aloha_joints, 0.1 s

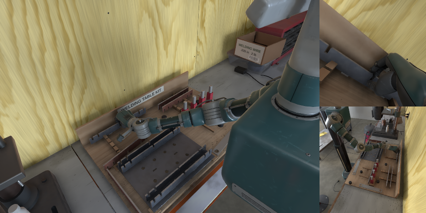R joints 46 11 -69 60 -31 -48 91, 739 0 50, 59 -4 -81, 81 -5 59, 3, tips 15 37 124, 23 55 125, 6 56 125, -9 40 59, -21 40 54. Torso joints 795. Base. Camera 22 350 749, 58 -53 -62, -70 -71 -6
[0.811, 0.193, -1.197, 1.052, -0.536, -0.835, 1.592, 0.04, 0.015, 0.037, 0.124, 0.023, 0.055, 0.125, 0.006, 0.056, 0.125, -0.009, 0.040, 0.059, -0.021, 0.040, 0.054, 0.795, 0.000, 0.000, 0.000]

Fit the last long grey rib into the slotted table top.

[0.816, 0.202, -1.191, 1.078, -0.522, -0.849, 1.572, 0.00, 0.017, 0.053, 0.118, 0.022, 0.049, 0.123, 0.006, 0.049, 0.122, -0.010, 0.040, 0.058, -0.021, 0.041, 0.052, 0.795, 0.000, 0.000, 0.000]
